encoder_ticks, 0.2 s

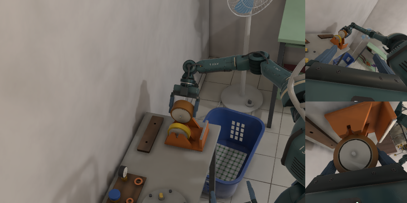R joints 59 68 -66 65 -50 76 92, 504 -412 132, 21 70 -68, -96 29 1, 101. L joints 8 43 -3 129 -61 62 -32, 343 105 292, 7 -99 -7, -94 -9 32, 110. Torso joints 407. Base. Camera 461 837 1408, 10 -72 -69, -99 -5 -9
2724,2824,1300,2783,1475,2913,3093,101,2134,2541,2010,3512,1350,2750,1685,110,407,0,0,2048

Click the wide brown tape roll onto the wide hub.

2701,2810,1297,2763,1480,2898,3066,86,2134,2541,2010,3512,1350,2750,1685,110,407,0,0,2048
